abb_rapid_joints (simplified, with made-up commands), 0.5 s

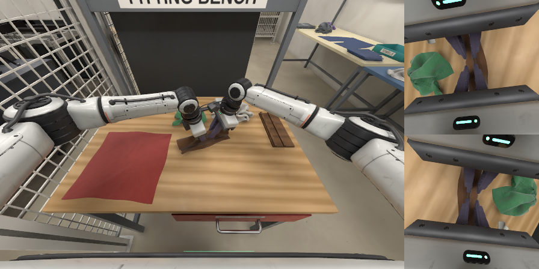R joints 72 22 -77 74 79 -73 -62, 568 -43 895, 11 31 -95, 92 33 21, 15. L joints 81 17 -94 83 71 -67 -2, 553 1 894, 27 -18 -95, -92 -33 -20, 15. Torso joints 402. Base. Head 0 49. Camera 148 0 1368, 66 0 -75, 0 -100 0
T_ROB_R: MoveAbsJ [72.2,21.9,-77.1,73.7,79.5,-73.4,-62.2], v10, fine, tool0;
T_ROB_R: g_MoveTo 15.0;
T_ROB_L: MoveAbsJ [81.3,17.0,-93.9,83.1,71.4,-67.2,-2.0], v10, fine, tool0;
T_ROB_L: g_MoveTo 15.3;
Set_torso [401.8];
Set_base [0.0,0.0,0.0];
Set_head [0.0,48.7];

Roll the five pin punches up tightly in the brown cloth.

T_ROB_R: MoveAbsJ [70.6,25.1,-77.2,79.8,76.1,-69.5,-59.7], v50, fine, tool0;
T_ROB_R: g_MoveTo 8.0;
T_ROB_L: MoveAbsJ [81.7,17.3,-95.8,87.5,65.0,-67.0,3.6], v40, fine, tool0;
T_ROB_L: g_MoveTo 7.7;
Set_base [-0.1,0.0,0.0];
Set_head [0.0,48.6];
